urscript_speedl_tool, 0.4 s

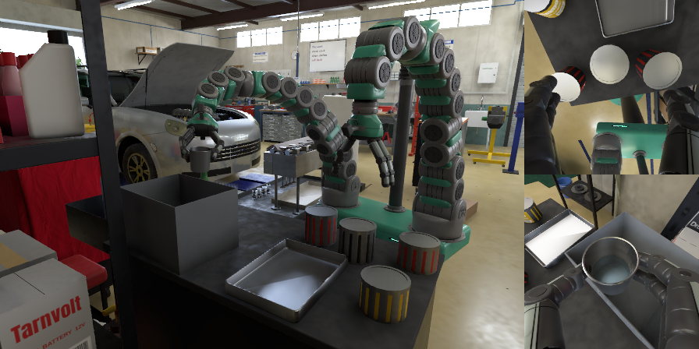R -173 176 920, 5 62 -78, -99 -7 -11, 49, tips 0 -34 145, 12 33 147, -12 32 146. L 242 203 802, 0 100 0, -65 0 76, 126, tips 0 75 145, 12 -74 147, -12 -74 147. Camera 424, 0 24 97, 100 0 0

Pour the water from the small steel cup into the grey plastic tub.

speedl(in_tool([-0.077, 0.151, 0.069, -0.28, -0.27, -0.09]), a=5) # right
rq_move(186) # right
set_thumb([0.000, 0.000, 0.000]) # right
set_index([0.000, 0.000, 0.000]) # right
set_middle([0.000, 0.000, 0.000]) # right
speedl(in_tool([0.000, 0.000, 0.000, 0.00, 0.00, 0.00]), a=5) # left
rq_move(0) # left
set_thumb([0.000, 0.000, 0.000]) # left
set_index([0.000, 0.000, 0.000]) # left
set_middle([0.000, 0.000, 0.000]) # left
